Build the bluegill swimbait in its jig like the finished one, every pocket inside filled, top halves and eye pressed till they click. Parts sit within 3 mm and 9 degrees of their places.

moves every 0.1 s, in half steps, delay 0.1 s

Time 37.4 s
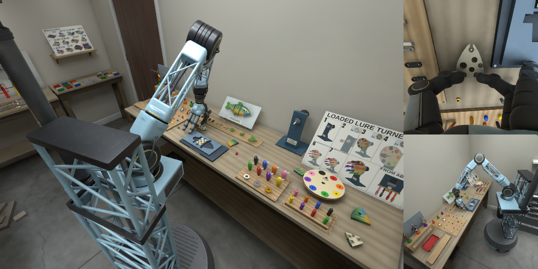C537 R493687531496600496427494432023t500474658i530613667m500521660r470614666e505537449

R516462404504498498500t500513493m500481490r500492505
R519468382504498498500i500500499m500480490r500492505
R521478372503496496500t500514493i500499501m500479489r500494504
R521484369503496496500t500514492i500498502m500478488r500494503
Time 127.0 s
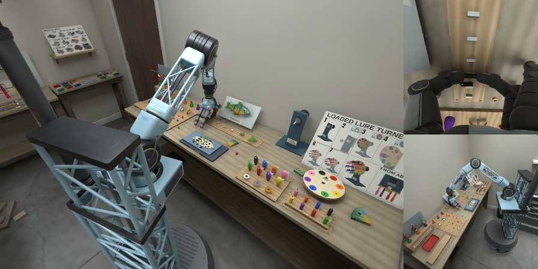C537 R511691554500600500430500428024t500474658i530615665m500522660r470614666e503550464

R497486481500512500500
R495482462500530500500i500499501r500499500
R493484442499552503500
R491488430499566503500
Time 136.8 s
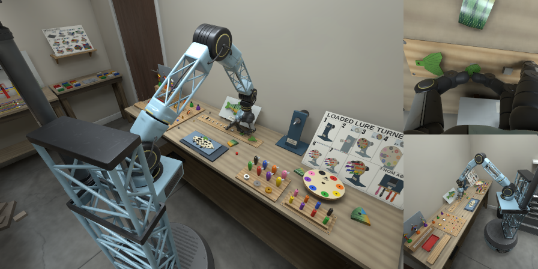C537 R566691506500600500424500565003t500485658i530614666m500512660r470613667e512540444

R447466483t500503498i500496502
R422472475500502500500
R399480467
R386482460498502501500
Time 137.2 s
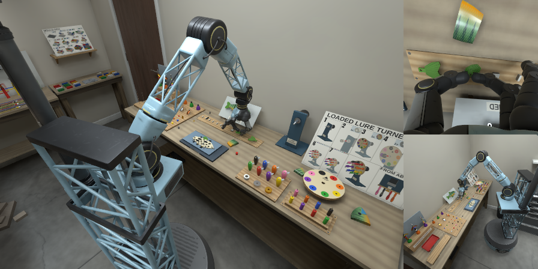C537 R554686502500600501425500566003t500485658i530611667m500512661r470613667e503530440

R378484458498502501500
R378486458498504501500e428450485
R378490458500504500500e429454487
R379494459500504500500e433460487
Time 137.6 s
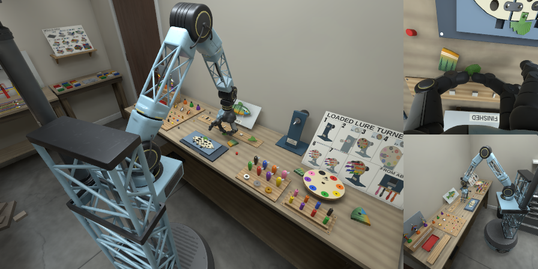C537 R530683494501600500426500567003t500485658i530610667m500512661r470613667e489519437

R379496459499504503500e437464485
R381500458e439470485
R389502461498502501500e446474489
R401506466498502501500e453480494
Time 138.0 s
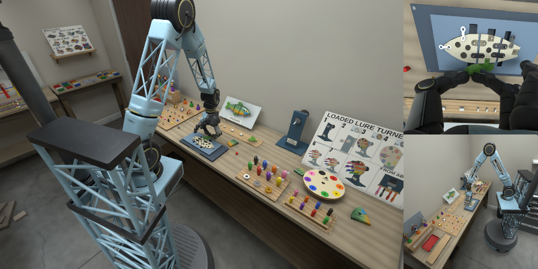C537 R505682486500600501428500569003t500485658i530610667m500512661r470613667e476512434

R424514474
R446520482
R472516490
hold
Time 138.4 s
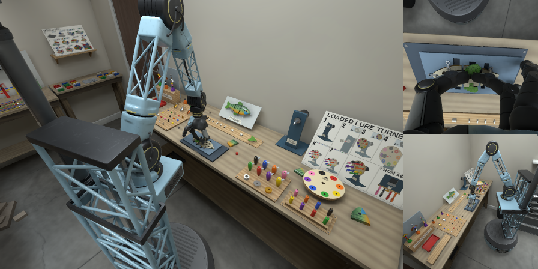C537 R491685481500600500428500570003t500485658i530610667m500512661r470613667e471512436

hold
hold
R502502499500502500500t500502499i500501500m500497498
R502504499i500502499r500505496
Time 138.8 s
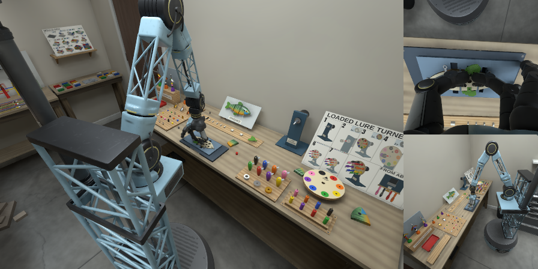C537 R491686481500600500428500570003t500485658i530610667m500512661r470613667e471512436

R503506501t500501499i500503498r500506495
R502506504i500504498r500506495
R502506504i500504497r500506495
R502506504i500503498m500498499r500507495
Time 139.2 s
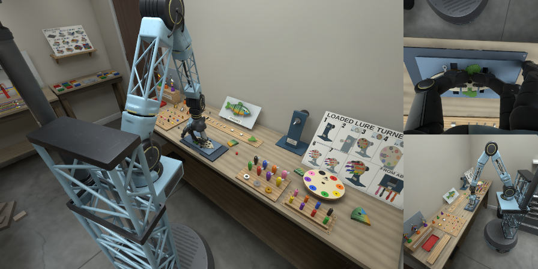C537 R491687481500600500429500570004t500485658i530615665m500512660r470614666e472513437

Ri500503498
R503502501i500503498r500505496
hold
Ri500501499
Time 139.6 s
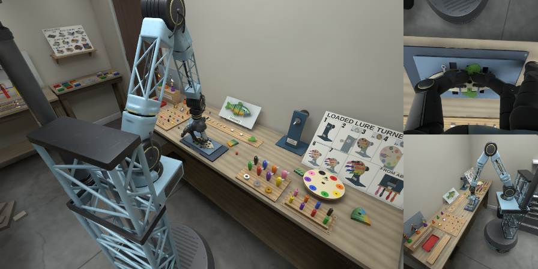C537 R492688481500600500429500570004t500485658i530618662m500512660r470621661e472513438

Rr500501499
hold
hold
Rt500501500m500499500r500501499
Rt500501500m500499500
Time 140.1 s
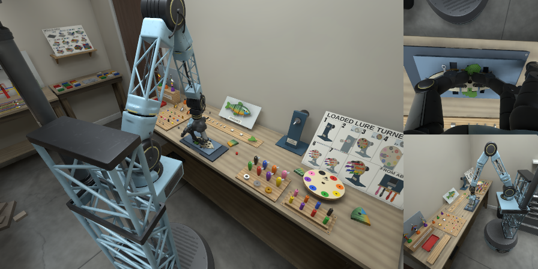C537 R492688481500600500429500570004t500485658i530619661m500512660r470620661e472513438

Rt500499500m500501500
hold
Rt500498500m500502500
Rt500495500i500502498m500505500r500504496
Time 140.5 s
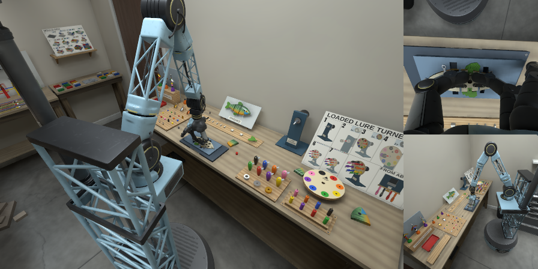C537 R492688481500600500429500570005t500484658i530619661m500512660r470619662e472513438

Rt500492500i500504497m500508500r500505496
Rt500490500i500504496m500511500
Rt500490500m500510500
Rt500492500i500501499r500504496
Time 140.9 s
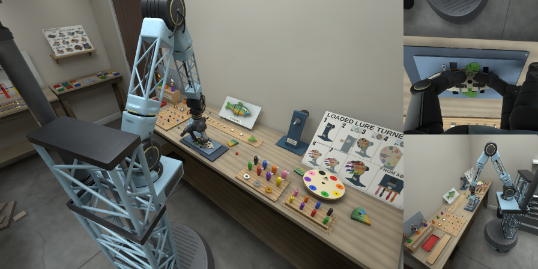C537 R492688481500600500429500570022t500476658i530623659m500522660r470621660e472513438

Rt500497500i500503497
Rt500499500i500503497r500504496
Ri500505496
Ri500503497
hold
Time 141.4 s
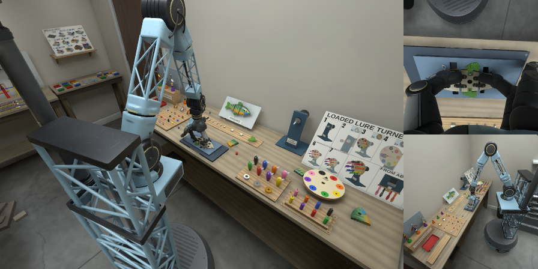C537 R492688481500600500429500570032t500471658i530620661m500526661r470621660e472513438

Ri500505496
R499490507500498500500i500503497
R503474521500492500500
R508466548500478500500i500505496
R517472580500462500500i500505496
